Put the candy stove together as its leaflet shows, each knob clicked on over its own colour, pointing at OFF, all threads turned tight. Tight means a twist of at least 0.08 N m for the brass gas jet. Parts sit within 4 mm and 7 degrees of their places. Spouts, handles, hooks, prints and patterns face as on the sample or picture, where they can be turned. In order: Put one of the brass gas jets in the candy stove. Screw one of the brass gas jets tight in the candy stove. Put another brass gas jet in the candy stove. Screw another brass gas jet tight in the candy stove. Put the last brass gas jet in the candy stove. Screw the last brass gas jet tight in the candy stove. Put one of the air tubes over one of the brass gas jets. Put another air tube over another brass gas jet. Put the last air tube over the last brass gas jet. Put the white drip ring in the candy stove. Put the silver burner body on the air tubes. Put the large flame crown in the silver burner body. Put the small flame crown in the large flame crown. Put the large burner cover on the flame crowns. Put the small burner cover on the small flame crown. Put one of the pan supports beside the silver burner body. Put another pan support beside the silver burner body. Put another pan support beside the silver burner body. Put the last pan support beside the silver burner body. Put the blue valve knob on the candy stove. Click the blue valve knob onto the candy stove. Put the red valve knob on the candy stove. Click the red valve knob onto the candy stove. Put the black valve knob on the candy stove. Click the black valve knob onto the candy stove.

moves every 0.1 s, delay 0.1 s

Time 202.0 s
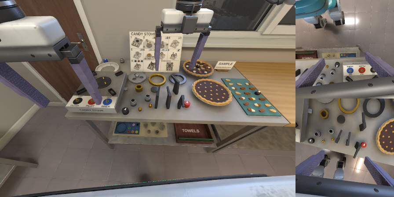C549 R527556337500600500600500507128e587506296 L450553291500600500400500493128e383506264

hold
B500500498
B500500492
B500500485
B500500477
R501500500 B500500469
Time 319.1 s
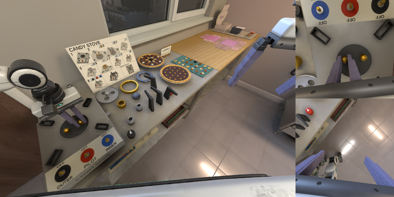C549 R588557309500600500596500473128e632521257 L423606303500600499421499439018e371524253

L500500500500555499500
L500500500500555499500
L500500500500555499500
L500500500500555499500e501500501
L500500500499555499500
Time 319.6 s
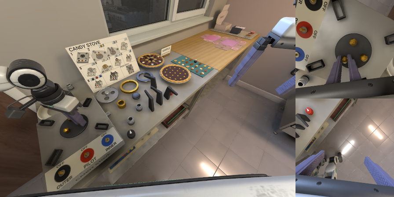C549 R588557309500600500596500473128e632521257 L424606303500600500407500537018e370525252

L500500500499555499500
L500500500500555499500e500500499
L500500500500555500500
L500500500499555500500
L500500500499555499500
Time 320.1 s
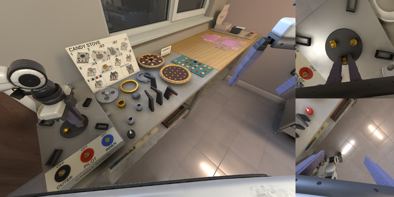C549 R588557309500600500596500473128e632521257 L424606303499600500485500599018e370524252

L500500500499555499500e500499500
L500500500499556499500
L500500500499556499500
L500500500499555499500
L500500500499555499500e501499501
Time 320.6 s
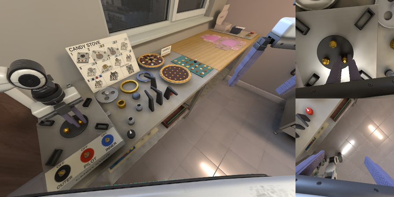C549 R588557309500600500596500473128e632521257 L424606303500600500578500562018e370525252

L500500500499555500500
L500500501499555500500
L500500501499555499500e501500502
L500500500499550499500
L500500500500542500500
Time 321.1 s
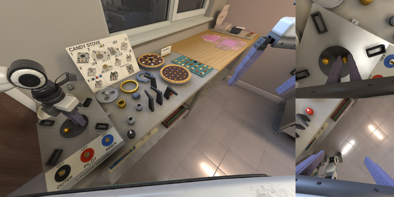C549 R588557309500600500596500473128e632521257 L424606303500600500594500465018e370526252

L500500500500527500500
hold
L500500501500502500500
hold
L500500501500500500513
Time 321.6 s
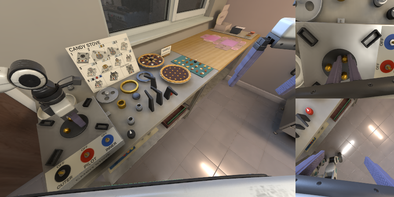C549 R588557309500600500596500473128e632521257 L424606303500600500578500437018e370526252

hold
hold
hold
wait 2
L500500499500499500500
L500500499500485500500
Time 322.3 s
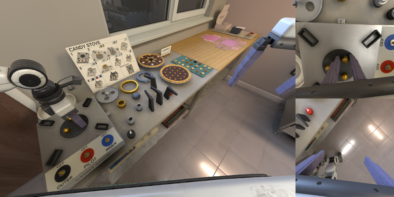C549 R588557309500600500596500473128e632521257 L424606303500600500578500437031e370526252

L500500500500466500500e501498501
L500501500500453500500
L500500500500448500500
L500500500500446500500e501496500
L500500500500445500500
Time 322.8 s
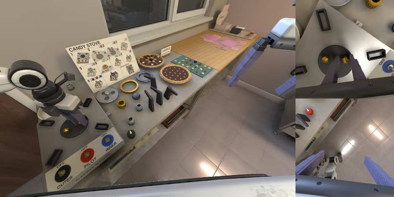C549 R588557309500600500596500473128e632521257 L424607303500600500600500496031e370526252

L500499500500445501500
L500500500500445501500
L500500500500445500500e501499501
L500500500500445500500
L500500500500444500500
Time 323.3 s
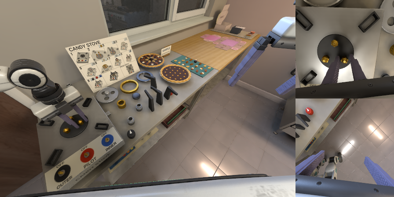C549 R588556309500600500596500473128e632521257 L424606303500600499554501584031e370525252

L500500500500444500500e501497500
L500500500500445501500
L500500500500446501500
L500500500500445500500
L500500500500445500500e500498500
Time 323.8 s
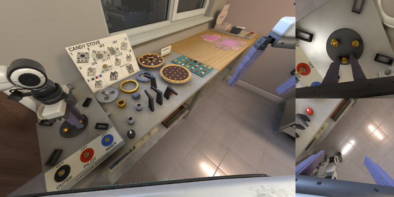C549 R588556309500600500596500473128e632521257 L424606303500600499455500589031e370524253

L500500500500445500500
L500500500500445501500
L500500499500445501500e501498501
L500500500500445500500
L500500500500445500500
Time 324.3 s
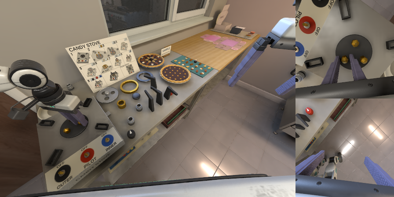C549 R588557309500600500596500473128e632521257 L424606303499600499400499506031e371524253

L500500500500445500500e500499500
L500500500500445500500
L500500500500445500500
L500500500500449500500e501498500
L500500500500457500500
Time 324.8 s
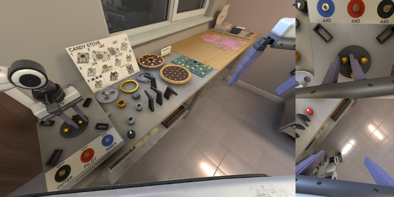C549 R588557309500600500596500473128e632522257 L424607303500600499453499412031e371524253

L500500500500473500500
L500500500500489500500
hold
L500500500500501500469
hold
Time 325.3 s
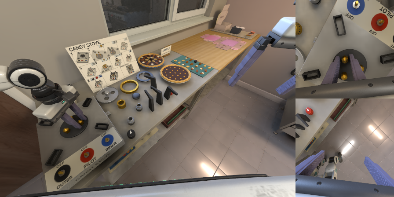C549 R588556309500600500596500473128e632521257 L424606303500600499485499401031e371523252

hold
hold
hold
hold
L500500500500501500500
L500500500500518500500
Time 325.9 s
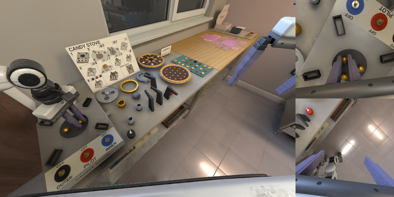C549 R588556309500600500596500473128e632521257 L424606303500600499484499401018e371523252

L500500500500539500500e500498500
L500500500500551500500
L500500500500554500500
L500500500500555499500
L500500500500555499500e500498499
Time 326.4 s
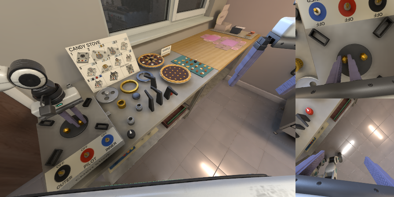C549 R588556309500600500596500473128e632521257 L424606303500600499418499443018e371524253

L500500500500555499500
L500500500500555500500
L500500500500555499500
L500500500499555499500
L500500500500555500500e500499500
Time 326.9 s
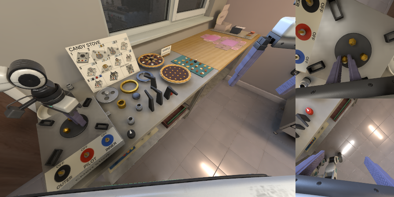C549 R588556309500600500596500473128e632521257 L424606303500600500409500542018e370524252

L500500500500555499500
L500500500499556499500
L500500500500556500500e500500500
L500500500500555499500
L500499500499555499500
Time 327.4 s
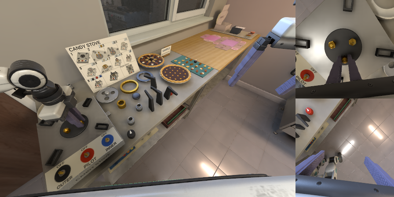C549 R588557309500600500596500473128e632521257 L424607303500600500491500600018e370525252

L500499500499555500500e501500502
L500499500500555500500
L500499500499554499500
L500499500499553500500e501500502
L500499500500546500500
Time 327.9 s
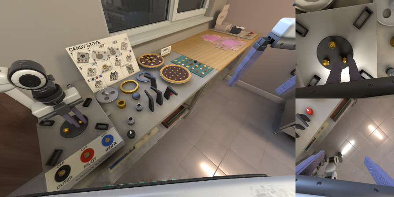C549 R588557309500600500596500473128e632521257 L424607303500600499580501559018e370526252

L500499500500537500500
L500499500500523500500
hold
hold
hold
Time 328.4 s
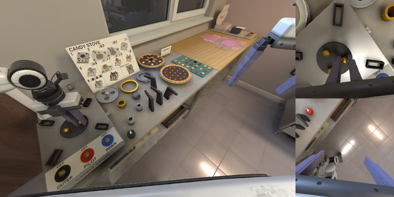C549 R588557309500600500596500473128e632521257 L424607303500600500598500519019e370526252

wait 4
L500498500499502500511
hold
L500498500500502500500
hold
L500500499
hold
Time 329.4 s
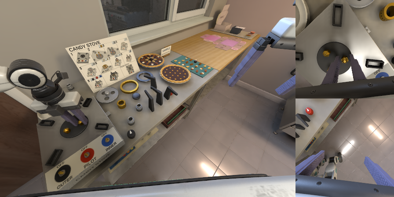C549 R588557309500600500596500473128e632521257 L424606303500600500598500518030e370526252

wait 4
L500501500
hold
hold
hold
L500488500e501493499
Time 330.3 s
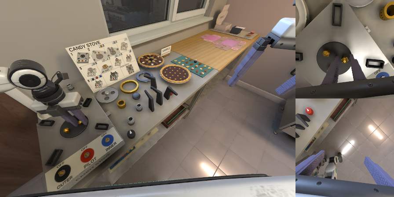C549 R588557309500600500596500473128e632521257 L424607303500600499598500517030e370526252

L498476503
L490473514503498502500
L479478526506495504524
L470489537508494504500
L466499543509494504500
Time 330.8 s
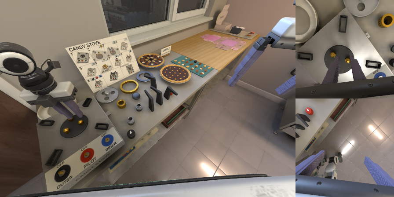C549 R588557309500600500596500473128e632521257 L417596311496600505598503522030e370523251

L464504545509494505500e504499508
L464504546509494505500e505498510
L464503546509494504500e505499510
L464504545509494504500
L464504545510494504500
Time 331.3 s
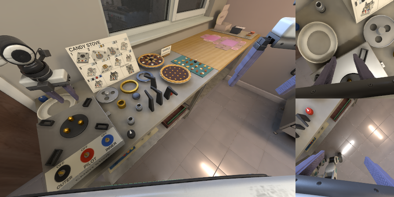C549 R588557309500600500596500473128e632521257 L400597333488598518594505533054e372523255

L464504545510494504500
L464504546510495504500
L464504546511495504500
L464503546511494504500e511506518
L464504546510494503500e515506522
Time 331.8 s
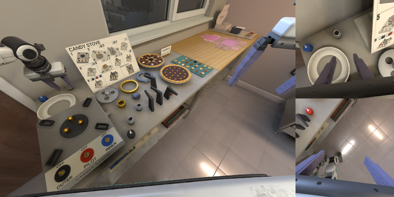C549 R588557309500600500596500473128e632521257 L380599358479592533590505543054e376526263

L466508544510495503500
L470512539510496503500
L480517526509496503500
L491519513506497502500
L498513505504499501500
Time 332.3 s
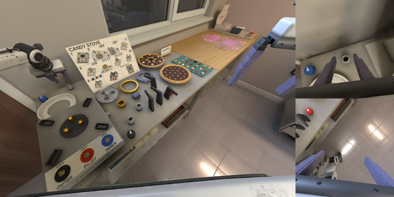C549 R588557309500600500596500473128e632521257 L364604378471585545585501552054e384532274

hold
L500501500
hold
L500502500
L500510500
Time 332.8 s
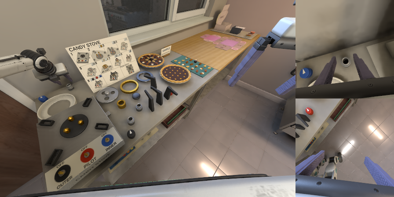C549 R588557309500600500596500473128e632521257 L363608380470583548585500553054e384534274

L499518500499500500500
L499523500
L501524500
L501520501
L500515500
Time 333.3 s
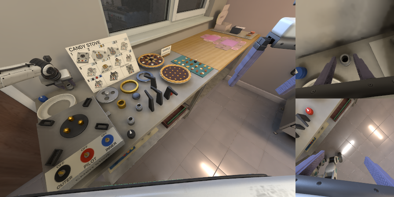C549 R588557309500600500596500473128e632521257 L363618380470583547585500553054e386539276

L500509500
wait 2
L500499500500500500460
L500500500500500500460
L500500500500500500460
hold
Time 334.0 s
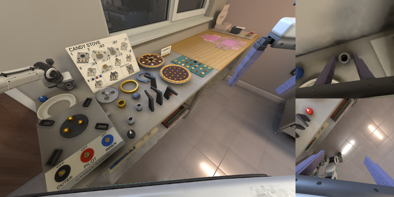C549 R588557309500600500596500473128e632521257 L363621380470583547585500553054e387541277

L500500500500500500460
L500500500500500500490
L500500500500500500490
L500500500500500500490
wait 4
L500489499500499500500e499489501
L501477497500497499500e496484498
L507468486499493498500
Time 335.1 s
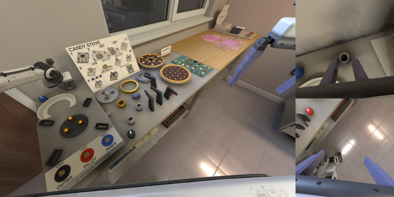C549 R588557309500600500596500473128e632521257 L363620380470583547584500554037e387539277

L514468474498489498500
L519475464498487499500
L524484458498487498500
L525488455498487498500e488484482
L525489454498487499500e491487485
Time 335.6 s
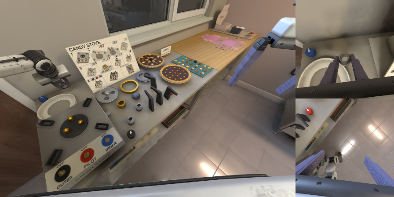C549 R588557309500600500596500473128e632521257 L371606365464585539573499569037e379529268

L526489454498487499500
L526489455498486499500
L526488455498486499500
L526488454498487500500
L526488454499487500500e499491495
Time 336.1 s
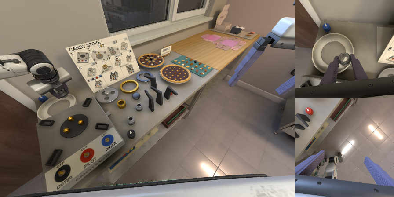C549 R588557309500600500596500473128e632521257 L385599340457586528554499584037e374524260

L526488454499486500500
L525488454499486501500
L526489455499486501500
L526488455499487502500
L526489454499487502500
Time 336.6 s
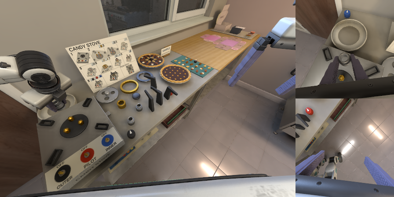C549 R588557309500600500596500473128e632521257 L399592316451586517531500595037e374520259

L526493456500487502500e511489513
L523499460500487502500e515482515
L515508473500490502500e513488514
L507515486499493501500e509500512
L502513495499496500500
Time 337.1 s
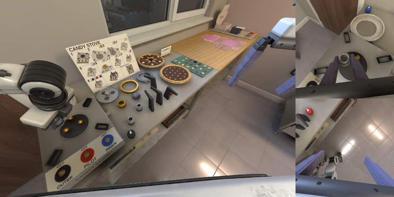C549 R588557309500600500596500473128e632521257 L411590295445583506510499599037e380514265

L501505499
hold
hold
L500506500
L500512500
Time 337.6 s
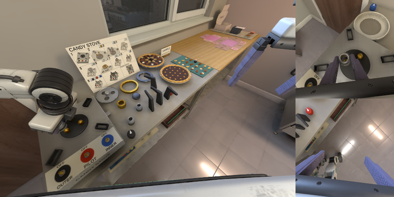C549 R588557309500600500596500473128e632521257 L411594294445583504507500600037e381515267

L501512500
L501510500
L500509500
L500508500
L500508500
